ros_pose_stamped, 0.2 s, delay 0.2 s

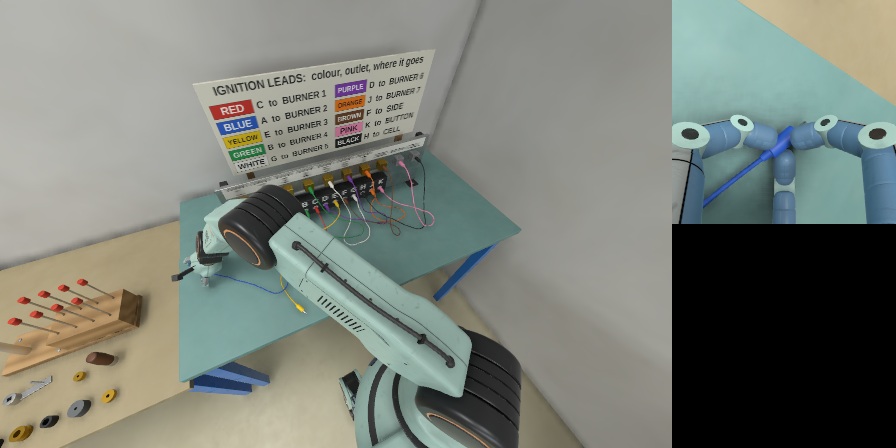R 551 475 827, 29 46 -84, 96 -12 27, 13, tips 0 -15 133, 13 7 133, -12 8 133. Base. Camera 40 181 1547, 57 -24 -78, -38 -92 0
pose: {position: {x: 0.5506, y: 0.4745, z: 0.8272}, orientation: {x: -0.695, y: -0.661, z: -0.275, w: 0.068}}
gripper: {position: 0.0131}
thumb: {thumb_x: 0.0000, thumb_y: -0.0146, thumb_z: 0.1326}
index: {index_x: 0.0126, index_y: 0.0072, index_z: 0.1326}
middle: {middle_x: -0.0122, middle_y: 0.0076, middle_z: 0.1330}
base: {forward: 0.0000, left: 0.0000, turn_left: 0.000}

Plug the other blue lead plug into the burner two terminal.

pose: {position: {x: 0.5510, y: 0.4747, z: 0.8497}, orientation: {x: -0.694, y: -0.661, z: -0.275, w: 0.067}}
gripper: {position: 0.0000}
thumb: {thumb_x: 0.0000, thumb_y: -0.0106, thumb_z: 0.1302}
index: {index_x: 0.0077, index_y: 0.0038, index_z: 0.1289}
middle: {middle_x: -0.0068, middle_y: 0.0041, middle_z: 0.1285}
